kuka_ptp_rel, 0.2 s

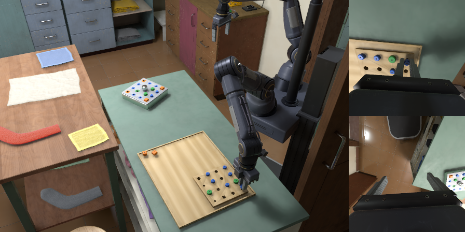R joints -33 32 5 75 -19 86 41, 445 -1 309, 0 0 -100, 0 100 0, 110. L joints 85 33 -47 93 45 54 -80, -139 603 47, 0 0 -100, -93 36 0, 15. Torso joints 561. Base. Camera -536 1451 1157, 52 -57 -64, -74 -67 -1

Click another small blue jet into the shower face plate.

L: PTP_REL {A1 -0.16, A2 -0.39, A3 -0.25, A4 -0.01, A5 -0.35, A6 0.31, A7 0.20}
L: GRIP(0.3)
